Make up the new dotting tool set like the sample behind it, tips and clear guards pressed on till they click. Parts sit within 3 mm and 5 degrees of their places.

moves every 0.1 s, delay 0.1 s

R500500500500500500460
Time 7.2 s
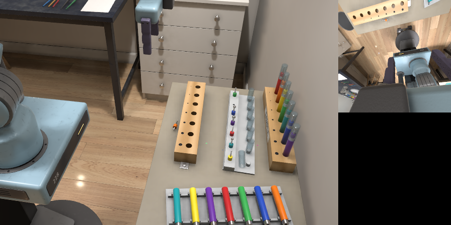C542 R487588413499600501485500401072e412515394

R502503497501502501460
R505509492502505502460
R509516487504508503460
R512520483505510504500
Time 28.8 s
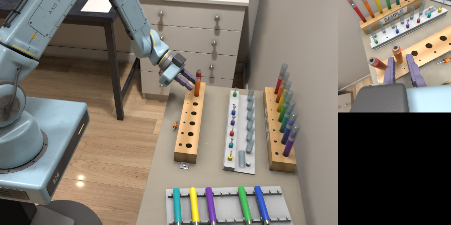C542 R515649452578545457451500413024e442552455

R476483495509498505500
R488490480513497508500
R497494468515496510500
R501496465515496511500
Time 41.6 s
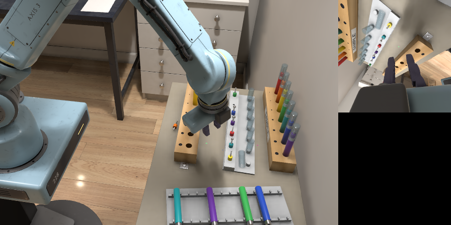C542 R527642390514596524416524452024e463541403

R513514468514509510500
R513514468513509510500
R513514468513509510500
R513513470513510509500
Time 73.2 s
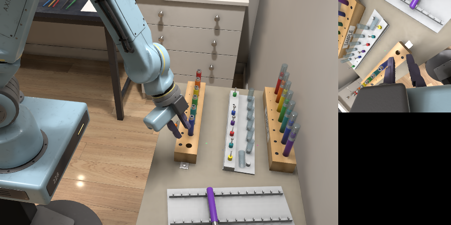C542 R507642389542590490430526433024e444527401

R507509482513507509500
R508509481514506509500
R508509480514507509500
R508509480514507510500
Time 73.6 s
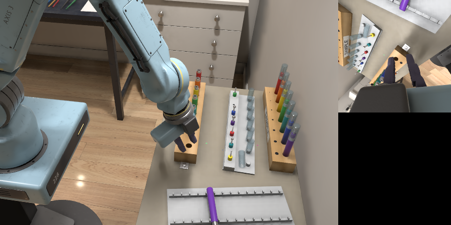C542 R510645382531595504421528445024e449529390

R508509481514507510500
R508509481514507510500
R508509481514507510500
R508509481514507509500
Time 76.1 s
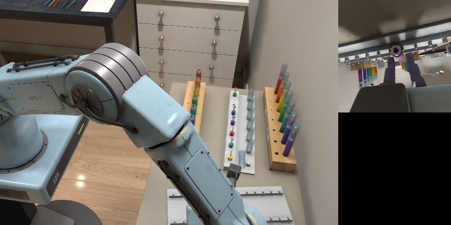C542 R524663351498571570400500497024e474571345

R499506499500500500500
R498502500
hold
hold
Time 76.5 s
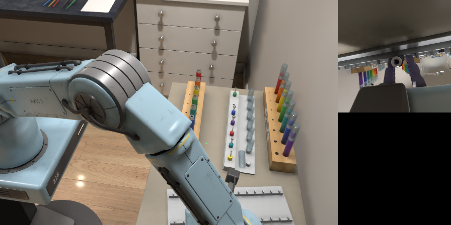C542 R523666351498571571400500497024e474573344

R500500500500500500476
hold
hold
hold
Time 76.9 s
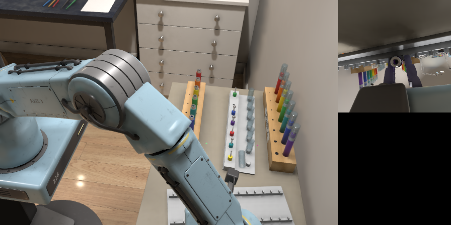C542 R523666351498571571400500497015e474573344

hold
hold
R500490500
R500481501499499499500
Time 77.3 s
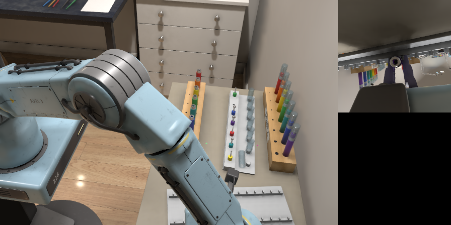C542 R523666351498571571400500497014e474573344

R499479504495497496500
R497483508491494493500
R496488510488491492500
R496491510487490491500
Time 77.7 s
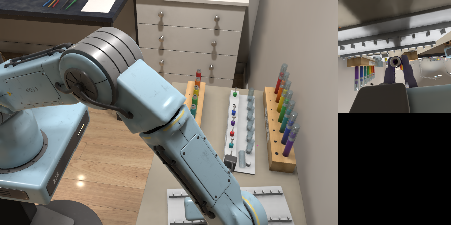C542 R523658353499576566400506492014e472564349

R497492510487491490500
R497492510487491490500
R497493510487491491500
R497492511486491490500
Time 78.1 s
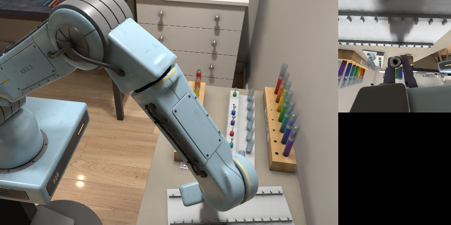C542 R521654358503588547405518474014e467551360

R497491511487491490500
R497492511487491491500
R497492511487491491500
R497491511487491490500
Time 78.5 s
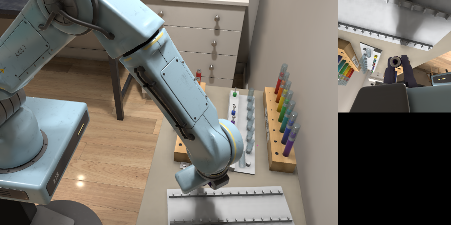C542 R520651362510594532412523459014e463544367

R497491510487491490500
R498492511487491490500
R498492512487491490500
R497492513486490490500
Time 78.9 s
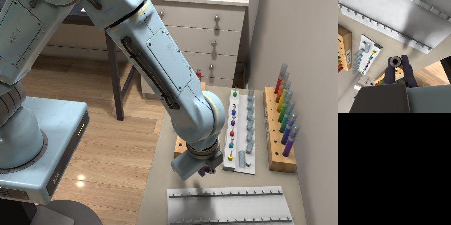C542 R518647367523597513424526440014e456535377

R496493514486491490500
R496493515487491490500
R496494515487491490500
R496495516487491491500
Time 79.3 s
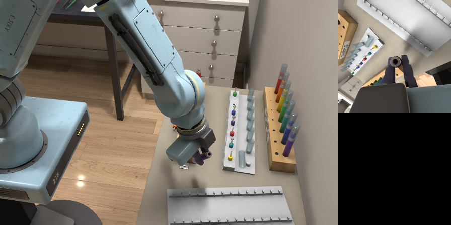C542 R517644373536593497437522425014e451531386

R496496518487491491500
R496498520487491490500
R495499521487491490500
R493500523487491490500
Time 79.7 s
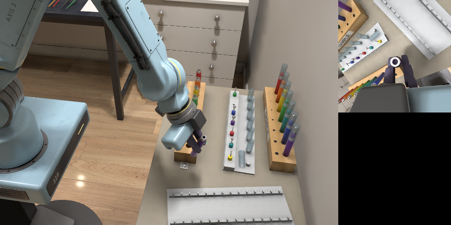C542 R515642381550585485451514414014e448529398

R492503526487491490500
R493505526488492491500
R494505522491493493500
R496504516494495495500
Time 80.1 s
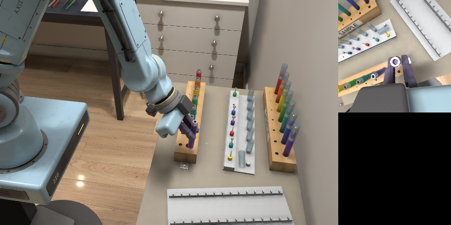C542 R512643391562575478463504407014e448531409

R498503508497498497500
hold
hold
hold
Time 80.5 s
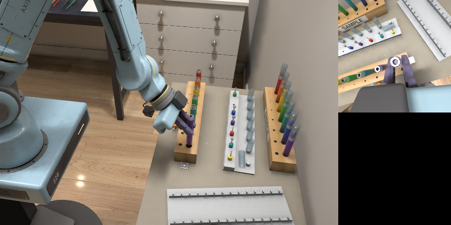C542 R511645395567571477467500406014e449533414

R499503501
R499506501499500500500
R499507501
R499507500
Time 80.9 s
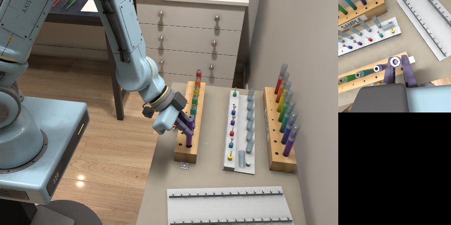C542 R511646395567570476467500406014e450533415

R500510500
R500512500
R499514500
R499513500
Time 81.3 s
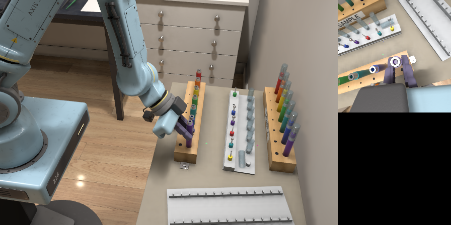C542 R511650395567570476467499406014e454536416

R499511500
R499508500
hold
hold
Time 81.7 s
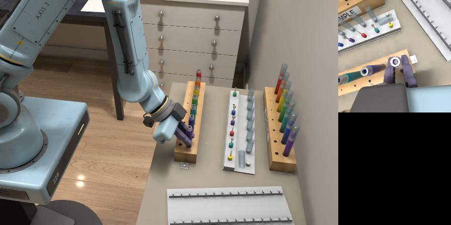C542 R511654395567570476467499406014e459540417

hold
R500500501500500501510
R500500502500500501509
R500500502
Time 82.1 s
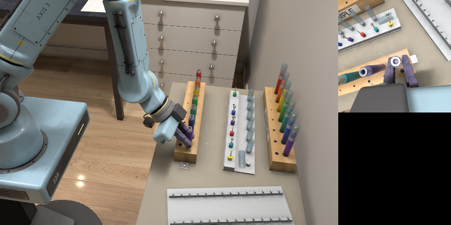C542 R511655395567570476467499406020e459540417

hold
hold
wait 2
R493493502
R486486505
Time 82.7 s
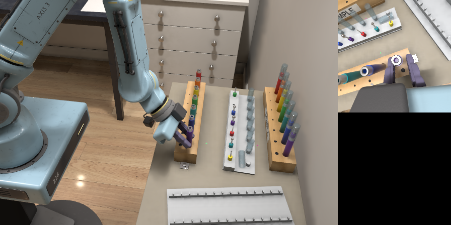C542 R511655396567571476467499406024e459540417

R479479507
R478474508500501501496
R485466505501503503500
R495463501503505506500
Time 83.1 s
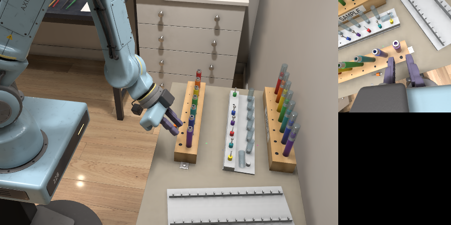C542 R502644399565571475466499406020e447532418

R503473499505505507500
R508485498504504506500
R512490496503504505500
R511491495503505506500e495503517
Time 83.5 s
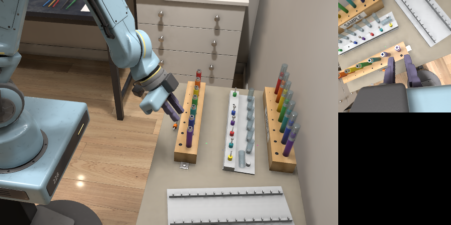C542 R504634398556579476459502409020e433525418

R511493496504505506500e498509529
R514498497504504506500
R515502496504505506500
R516504495505506507500e516523530
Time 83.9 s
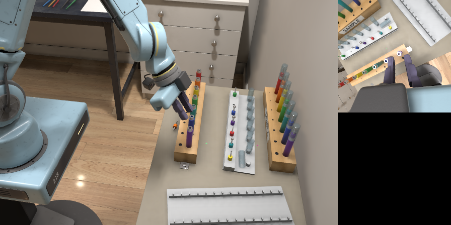C542 R509632397548585478453504412020e433529429

R518510493506508509500e527525519
R523518491508509511500e538530513
R525523492509510513500e544533506
R526524491509510513500
